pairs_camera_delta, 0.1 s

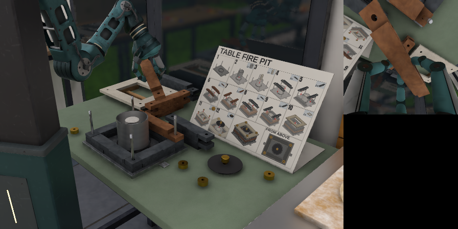R -64 -141 1270, 20 75 63, -71 -34 62, 40, tips 0 -26 150, 30 17 153, -22 12 150. Base. Camera 603, -2 -90 -44

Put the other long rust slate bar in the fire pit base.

position x=-21 y=+23 z=-48 rotation rx=-5.2 ry=-6.4 rz=-2.6 grip=-15 thumb thumb_x=+0 thumb_y=+6 thumb_z=-3 index index_x=-19 index_y=-11 index_z=-7 middle middle_x=+10 middle_y=-5 middle_z=-5 | base forward=+0 left=+0 turn_left=+0.0
